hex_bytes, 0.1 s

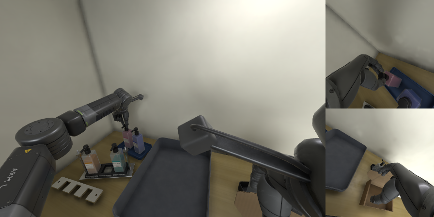R 141 234 115, -1 100 1, 54 0 84, 75, tips 15 2 125, 24 91 125, 6 91 126, -10 40 66, -21 39 60. L -250 365 643, 0 100 0, 59 0 -81, 17, tips 15 -29 125, 23 -61 125, 6 -61 126, -10 -40 66, -21 -39 60. Base. Head 25 14. Camera 1292, -3 40 92, 100 7 0

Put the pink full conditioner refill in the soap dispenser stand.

800800800800800800380800800800800800800800800800800800800800800800800800800800800800DA980182C7EF8008147FA800800800800800800800800800800800800800800
